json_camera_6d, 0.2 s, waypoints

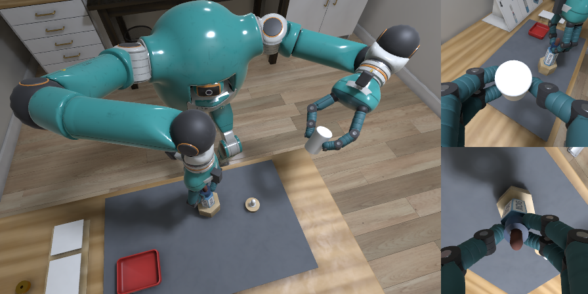R -37 106 560, 2 55 84, 47 -75 48, 16, tips 0 -17 144, 12 17 146, -12 16 146. L 208 -19 486, -61 79 11, -70 -59 40, 25, tips 0 21 145, 12 -21 147, -12 -21 146. Base. Camera 1496, -1 -55 -84
{"right": {"position": [-0.037, 0.106, 0.560], "rotation": [-0.884, -0.379, 0.272, 0.466, -0.745, 0.476], "gripper": 0.016, "thumb": [0.000, -0.017, 0.144], "index": [0.012, 0.017, 0.146], "middle": [-0.012, 0.016, 0.146]}, "left": {"position": [0.208, -0.019, 0.486], "rotation": [-0.380, -0.170, -0.909, -0.698, -0.592, 0.402], "gripper": 0.025, "thumb": [0.000, 0.021, 0.145], "index": [0.012, -0.021, 0.147], "middle": [-0.012, -0.021, 0.146]}, "base": [0.000, 0.000, 0.000]}

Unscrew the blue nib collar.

{"right": {"position": [-0.036, 0.106, 0.559], "rotation": [-1.000, -0.002, 0.021, 0.014, -0.832, 0.554], "gripper": 0.002, "thumb": [0.000, -0.006, 0.140], "index": [0.012, 0.006, 0.142], "middle": [-0.012, 0.005, 0.142]}, "left": {"position": [0.208, -0.019, 0.487], "rotation": [-0.379, -0.171, -0.909, -0.698, -0.592, 0.402], "gripper": 0.010, "thumb": [0.000, -0.003, 0.134], "index": [0.012, -0.002, 0.140], "middle": [-0.012, -0.002, 0.139]}, "base": [-0.001, 0.000, 0.000]}
